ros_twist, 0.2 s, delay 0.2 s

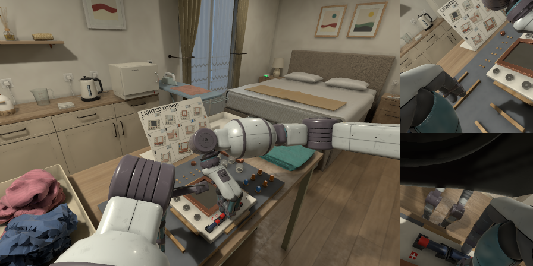R 611 27 63, -1 1 -100, -99 12 1, 3, tips 21 41 154, 24 73 155, 9 56 78. L 649 277 171, 1 0 -100, -94 34 -1, 119, tips 21 12 152, 30 -128 154, 6 -128 154. Base. Camera 315 440 599, 65 -62 -44, -68 -73 2

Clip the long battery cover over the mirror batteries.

right_twist: {linear: {x: 0.148, y: -0.153, z: 0.083}, angular: {x: -0.03, y: 0.02, z: -0.67}}
right_gripper: {position: 0.010}
right_thumb: {thumb_x: 0.000, thumb_y: -0.010, thumb_z: -0.001}
right_index: {index_x: -0.001, index_y: 0.014, index_z: 0.000}
right_middle: {middle_x: 0.000, middle_y: -0.005, middle_z: 0.026}
left_twist: {linear: {x: 0.000, y: 0.000, z: 0.000}, angular: {x: 0.00, y: 0.00, z: 0.00}}
left_gripper: {position: 0.119}
left_thumb: {thumb_x: 0.000, thumb_y: 0.000, thumb_z: 0.000}
left_index: {index_x: 0.000, index_y: 0.000, index_z: 0.000}
left_middle: {middle_x: 0.000, middle_y: 0.000, middle_z: 0.000}
cmd_vel: {linear: {x: 0.000, y: 0.000}, angular: {z: 0.00}}
